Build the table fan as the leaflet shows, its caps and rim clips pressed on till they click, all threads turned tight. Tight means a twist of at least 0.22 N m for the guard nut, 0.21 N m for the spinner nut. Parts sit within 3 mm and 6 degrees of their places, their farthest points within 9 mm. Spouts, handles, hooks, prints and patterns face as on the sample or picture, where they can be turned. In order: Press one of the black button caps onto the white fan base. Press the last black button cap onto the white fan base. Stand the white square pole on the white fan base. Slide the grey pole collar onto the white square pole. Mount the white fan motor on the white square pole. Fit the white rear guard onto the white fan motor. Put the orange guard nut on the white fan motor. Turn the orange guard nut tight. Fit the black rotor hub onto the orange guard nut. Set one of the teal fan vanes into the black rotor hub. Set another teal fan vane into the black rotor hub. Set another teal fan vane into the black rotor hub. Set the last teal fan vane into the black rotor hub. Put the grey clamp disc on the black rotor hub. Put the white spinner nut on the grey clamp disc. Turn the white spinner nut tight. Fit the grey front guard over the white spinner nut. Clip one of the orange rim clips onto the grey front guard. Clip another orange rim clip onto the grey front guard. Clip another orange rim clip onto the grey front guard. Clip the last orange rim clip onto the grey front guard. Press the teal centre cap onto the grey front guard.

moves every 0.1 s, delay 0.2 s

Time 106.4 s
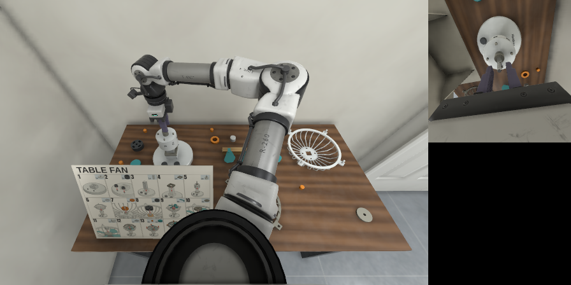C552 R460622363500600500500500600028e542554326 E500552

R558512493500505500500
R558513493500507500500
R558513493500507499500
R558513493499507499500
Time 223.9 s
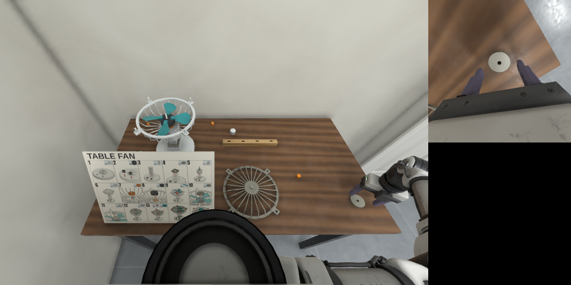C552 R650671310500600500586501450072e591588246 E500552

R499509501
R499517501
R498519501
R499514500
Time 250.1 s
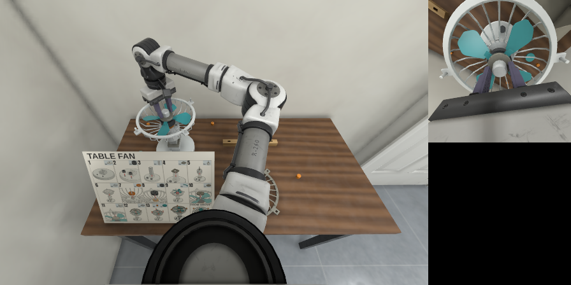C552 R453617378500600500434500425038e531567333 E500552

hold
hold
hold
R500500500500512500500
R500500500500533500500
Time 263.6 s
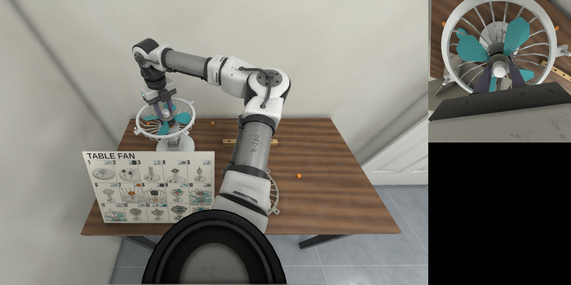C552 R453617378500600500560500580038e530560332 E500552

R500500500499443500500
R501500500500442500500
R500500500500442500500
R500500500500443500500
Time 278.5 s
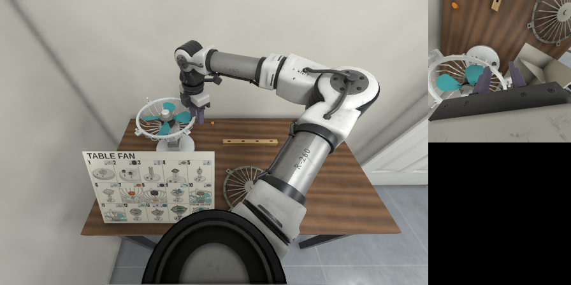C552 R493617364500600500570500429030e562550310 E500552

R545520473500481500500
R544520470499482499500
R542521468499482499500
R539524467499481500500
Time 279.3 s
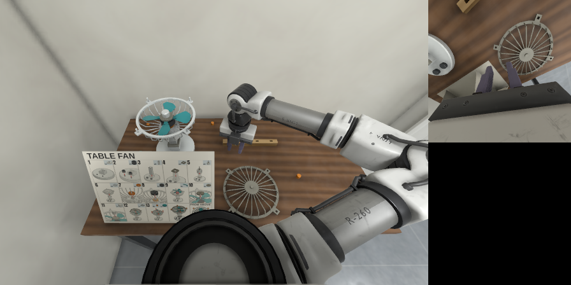C552 R526636339500600500597500474030e586562276 E500552

R526541472499484500500
R524544474500487500500
R521543476500491500500
R517535481500495500500
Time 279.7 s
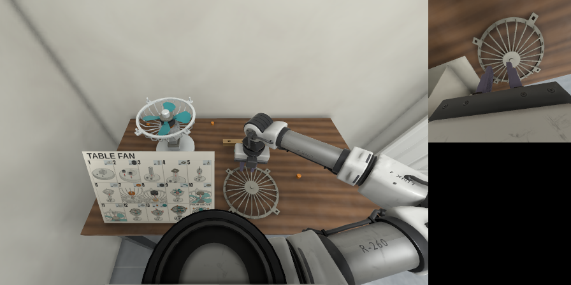C552 R536653327500600500600500496030e590570261 E500552

R512526486500497500500
R507514492
hold
hold
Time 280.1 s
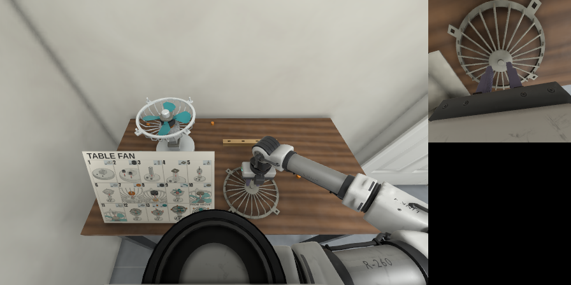C552 R540663323500600500600500500030e591574254 E500552

hold
hold
R500507502
R500513503
R500515502
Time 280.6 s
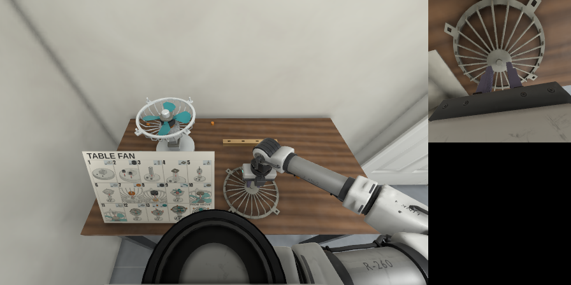C552 R540664323500600500600500499030e592575254 E500552

R500512501
R500507500
hold
hold
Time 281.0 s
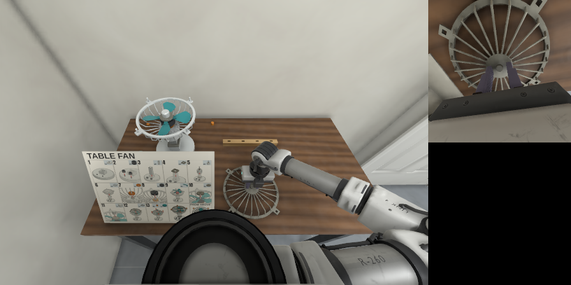C552 R540668323500600500600500499030e591578256 E500552

R500500500500500500470
hold
hold
hold
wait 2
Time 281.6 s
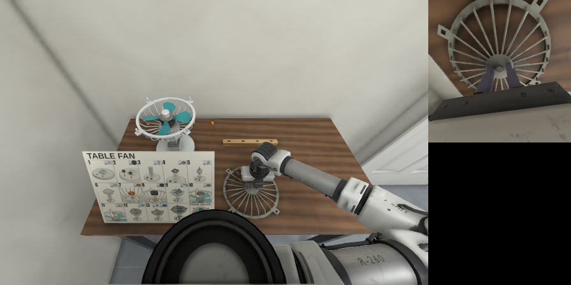C552 R540668323500600500600500499016e591578256 E500552

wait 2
R500486500e501496497
R500471500
R500455500
R499447500
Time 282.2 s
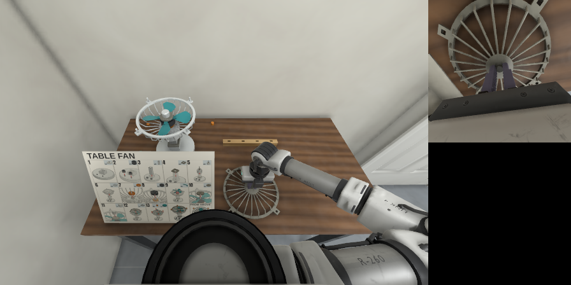C552 R540663323500600500600500499015e591576254 E500552

R499442500
R499441500
R500441500
R499441500
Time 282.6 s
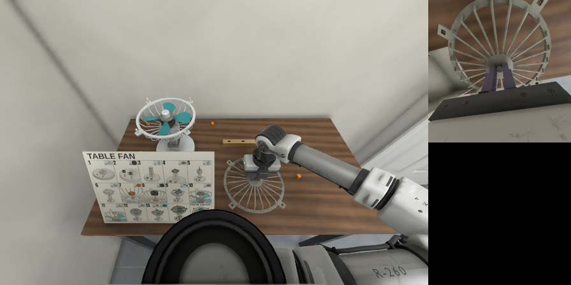C552 R540644323500600500600500499015e591562251 E500552

R500441500499499500500e494475492
R499441501
R496443503
R491447506500500500500
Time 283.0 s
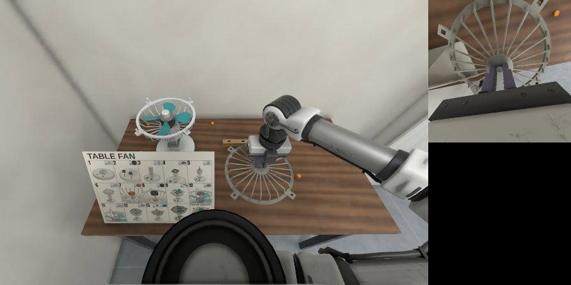C552 R540619323500600500600500500015e588551248 E500552

R480457512e495488523
R469468519e497497540
R459480526500499500500e492494552
R453487530e488495559
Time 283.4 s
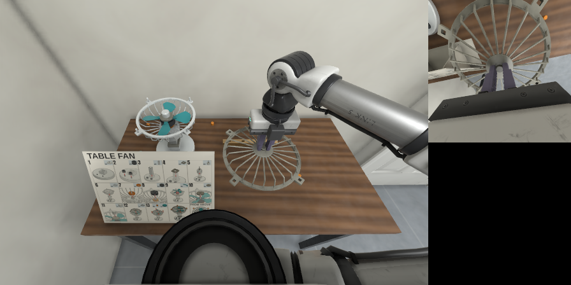C552 R533597328500600500600500500015e586545256 E500552

R450491531e484501563
R450493531e479498560
R450496531e473492554
R450496531501499500500e470498555
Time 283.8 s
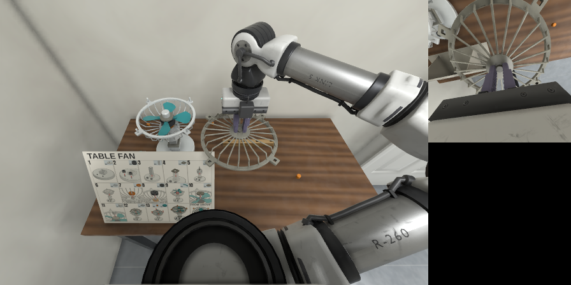C552 R516593339500600499600500501015e579543280 E500552

R450497531e469508556
R450499532e465506552
R450501532
R450501532
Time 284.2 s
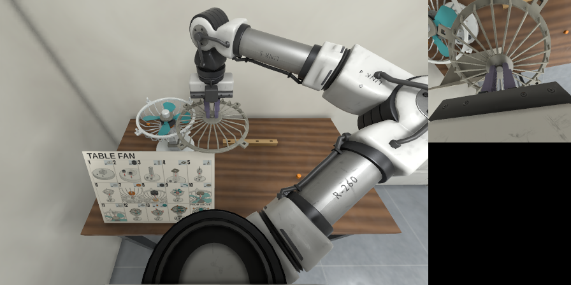C552 R495592351500600499600500502015e565544303 E500552

R450502531
R450505531501499501500
R450507531
R452507531
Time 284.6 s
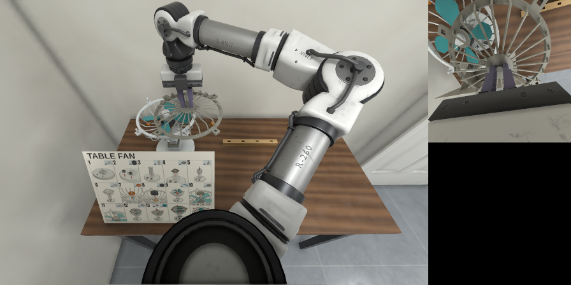C552 R474593364501600499600499502015e547543318 E500552

R460508526
R470511520
R484517512
R494521505
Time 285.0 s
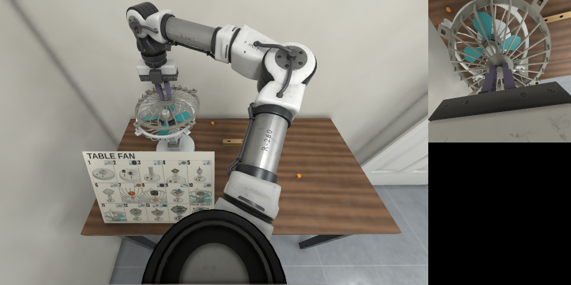C552 R456597375500600499600500502015e530546328 E500552

R500515501
hold
hold
hold
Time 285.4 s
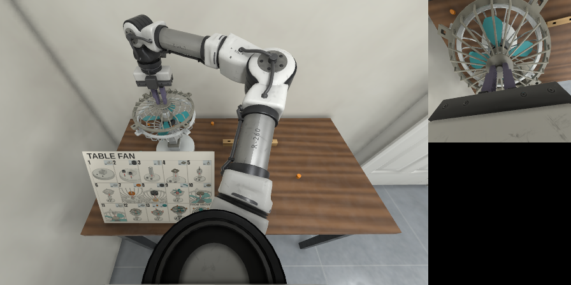C552 R453603378500600500600500502015e529549329 E500552

R500500500
R500502501
R500504501500501500500
R500506501
R500506500
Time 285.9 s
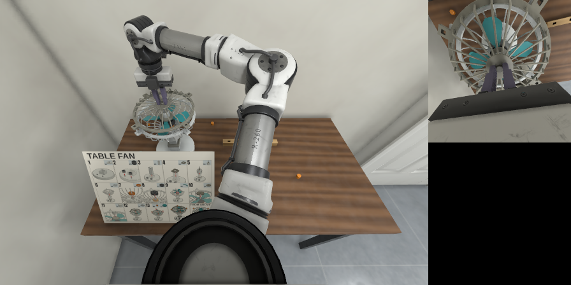C552 R453604378500600500600500502015e529549330 E500552

R500506500
R500506500
R500506500
R500506500
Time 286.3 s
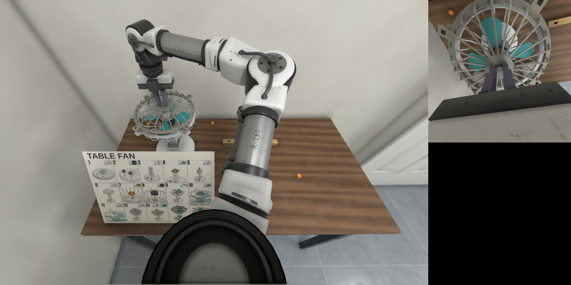C552 R453607378500600500600500502015e529550330 E500552

R500505500
R500505500
R500506500
R500506500
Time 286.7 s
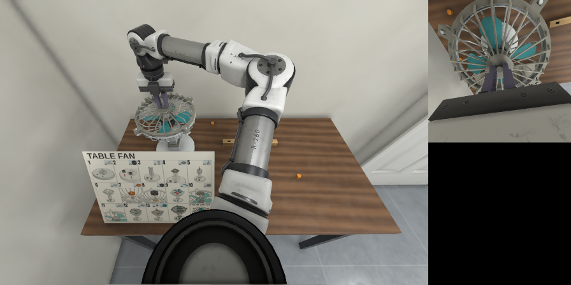C552 R453609378500600500600500502015e529551330 E500552

hold
hold
R500500500
hold
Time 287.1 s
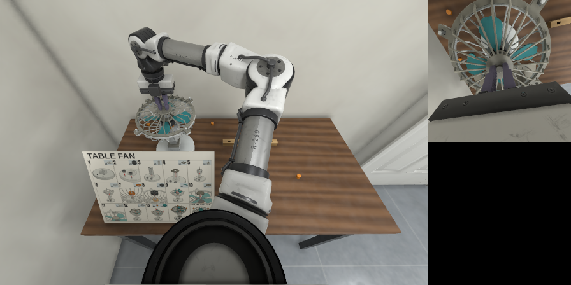C552 R453610378500600500600500502015e529552330 E500552

hold
hold
hold
hold
R500500500500500500513
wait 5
R500494500500500500508
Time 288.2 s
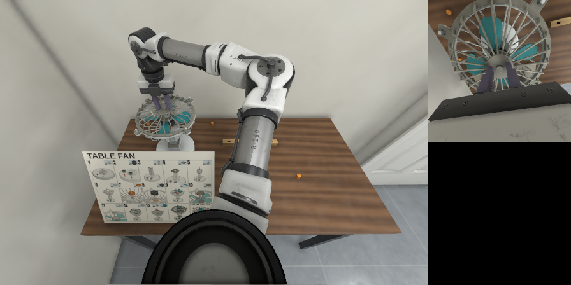C552 R453610378500600500600500502028e529552330 E500552

R500483500
R494479499
R484485497
R469494495
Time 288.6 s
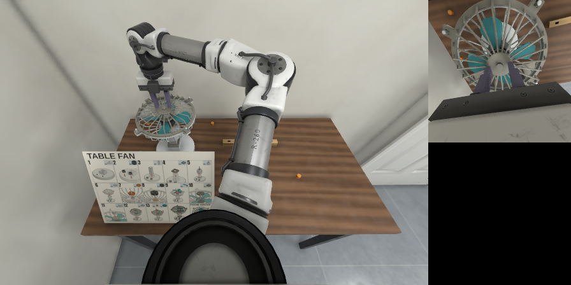C552 R452605378500600500600500502036e528549330 E500552

R454499493
R445502491
R442505491
R447509492
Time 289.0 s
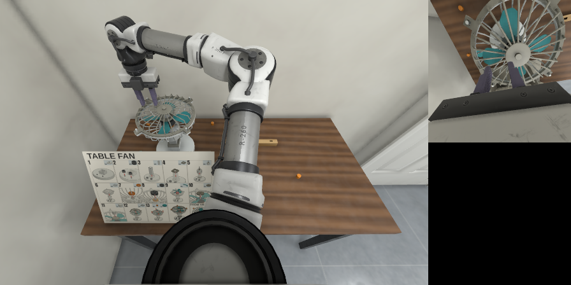C552 R436604375500600499600500502036e515549333 E500552

R454516493500501501500
R462527494
R467539495
R471548496
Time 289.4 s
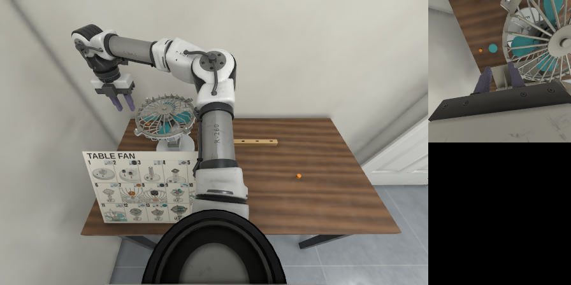C552 R416610372500600499600500501036e498553335 E500552

R473552497501501500500
R474552497
R475552497
R476553497
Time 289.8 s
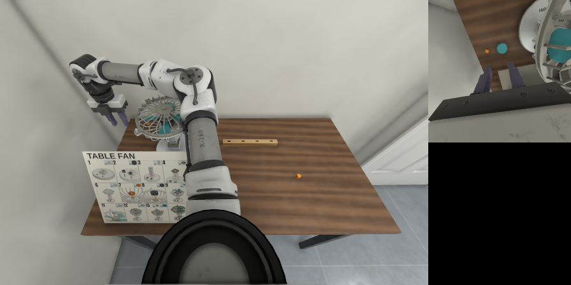C552 R403634370501600500600499500036e487563336 E500552

R476553497
R479548497
R483538498
R490523499
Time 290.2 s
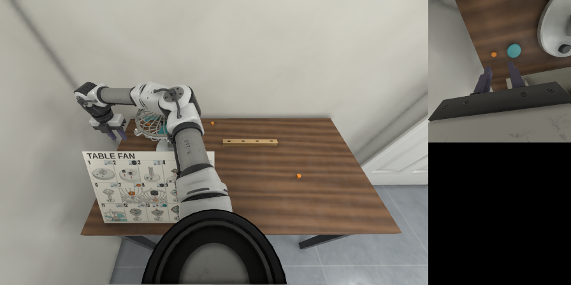C552 R395652369501600500600499500036e477575335 E500552

R495510499
R499502500
hold
hold
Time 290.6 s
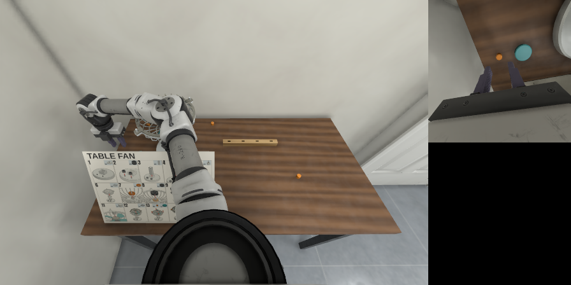C552 R393659369500600500600500500036e473579334 E500552

Re501495500
hold
Re493477497
Re488468495
Re488470494
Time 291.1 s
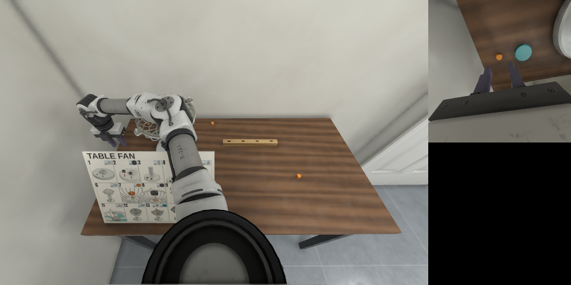C552 R392659368500600500600500500036e472576334 E500552

Re489479494
Re490480493
Re490483493
R500499500500501500500
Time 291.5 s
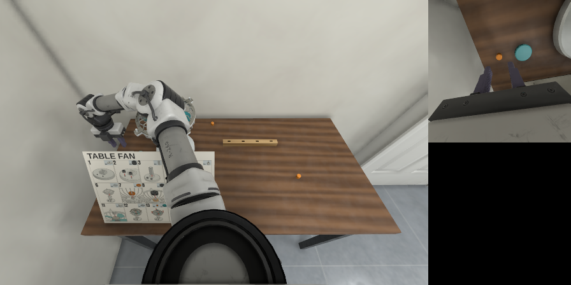C552 R393659368500600500600500500036e467565331 E500552

hold
hold
R500511501
R500521501e502520503
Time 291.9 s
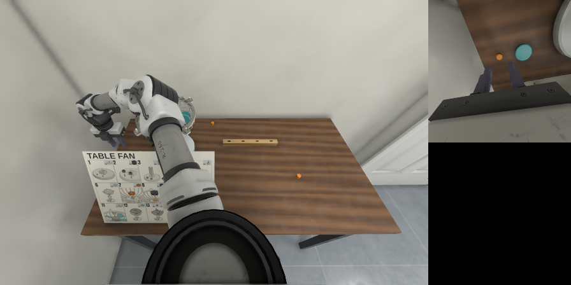C552 R393659369500600500600500499036e466563330 E500552

R499526500
R499522501500500501500
R499513500500500501500
R500505501
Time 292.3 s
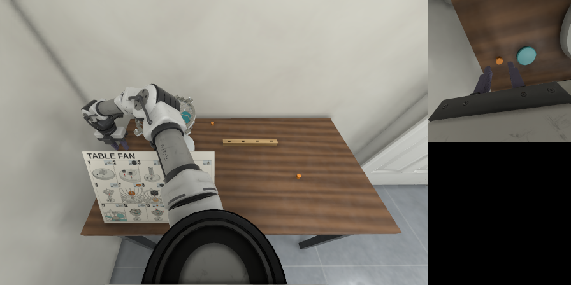C552 R392667368500600500600500500036e465571331 E500552

hold
hold
R501511499
R501521499
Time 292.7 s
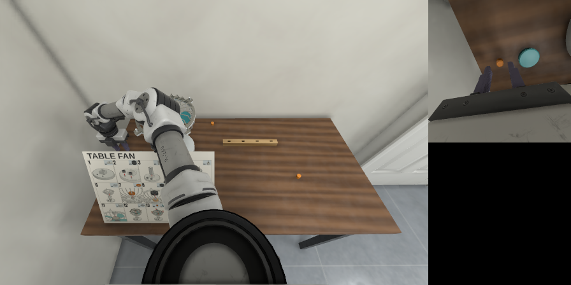C552 R392669369500600500600500499036e465572331 E500552

R500523499
R499516500
R500509500
hold
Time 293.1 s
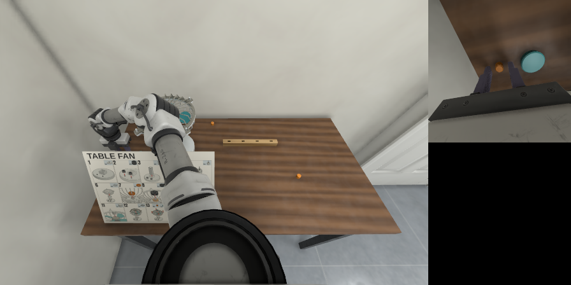C552 R393676368500600500600500499036e464577330 E500552

hold
R500500500500500500464
hold
hold
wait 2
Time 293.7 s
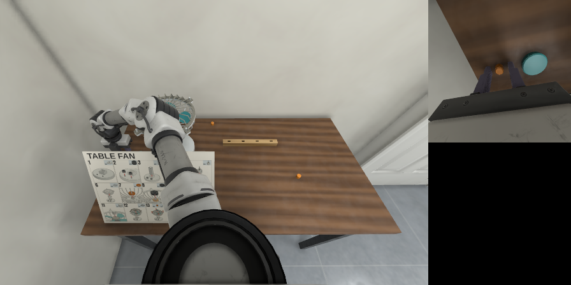C552 R393677369500600500600500499036e464577330 E500552

hold
hold
hold
R501487500e507495503
R503473499e510482504
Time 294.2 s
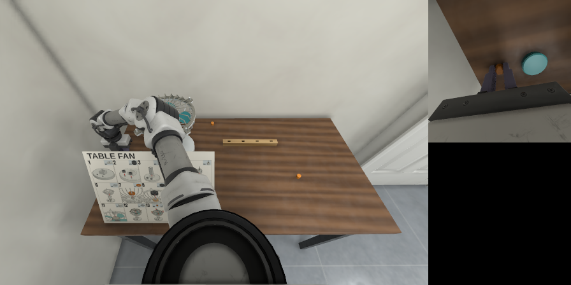C552 R393677368500600500600500499017e464577330 E500552

R509458499500498500500e518468505
R515450497500496500500e522462506
R518446497500493500500
R519445496499490499500
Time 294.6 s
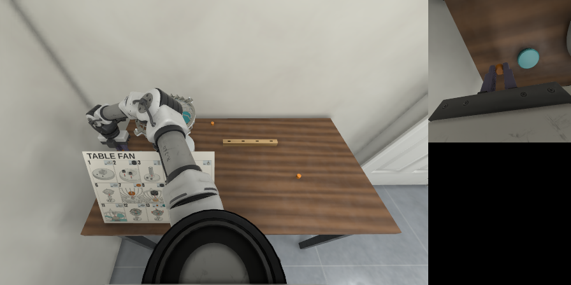C552 R395665368499600500600501501017e471566333 E500552

R520446496499488499500
R520447496499488500500e529470499
R522448496500487500500e532476500
R524448496500487499500e535482500
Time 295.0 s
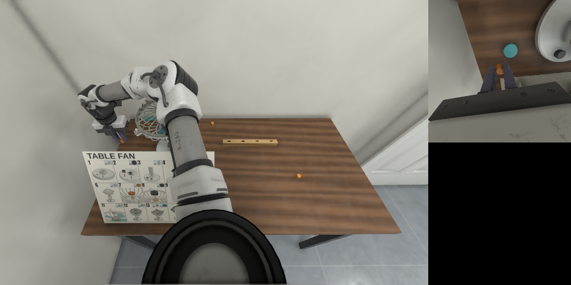C552 R404640367499600500598501517017e482551333 E500552

R527450495500487499500e538492502
R530452495499487499500e540501503
R535456495499487500500e543501501
R539460494499487500500e543503500
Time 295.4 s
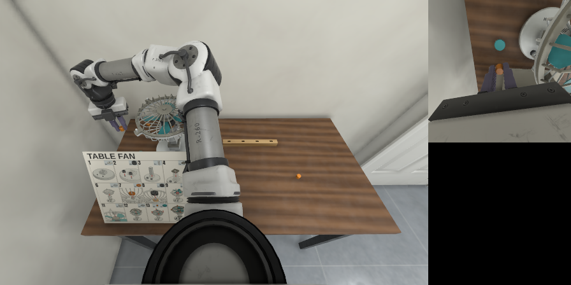C552 R414619365500600500594500535017e498547333 E500552

R545469492500488499500e546500496
R550479492500488499500
R554489492499488499500
R556494491499487500500
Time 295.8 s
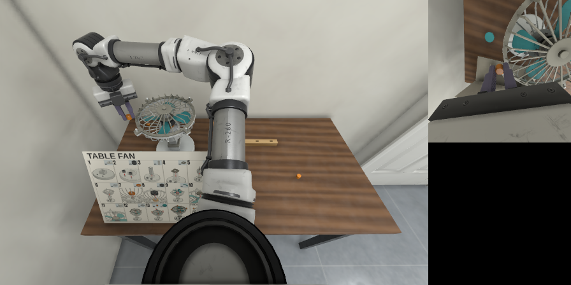C552 R429606363500600501587500549017e517546332 E500552

R556497491499487500500
R557498491499488499500
R557499491499490499500
R555499491499492500500
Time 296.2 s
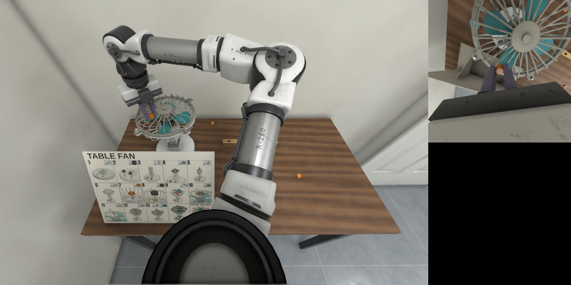C552 R452603359499600500577500564017e538546324 E500552

R546500492499494500500
R535503494
R520511497500499499500
R509518499
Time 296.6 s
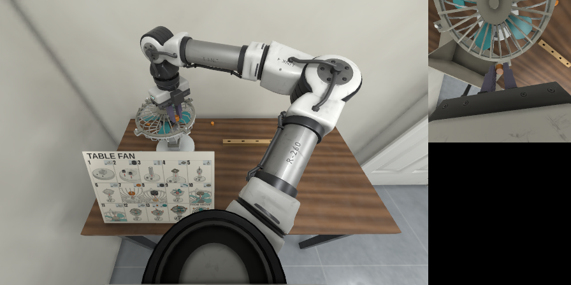C552 R474603355499600500569501572017e554547315 E500552

R502514500
hold
hold
R500500500
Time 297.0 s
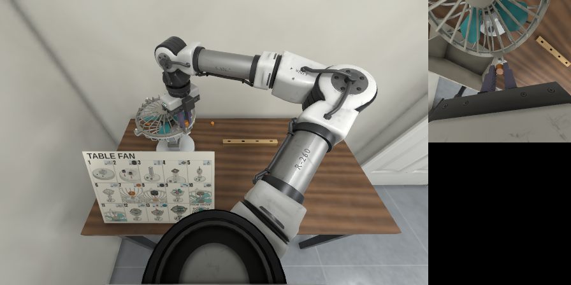C552 R477608355500600500569500572017e556549314 E500552

R500502501
R498508502500500501500
R497513503500500502500
R498511502
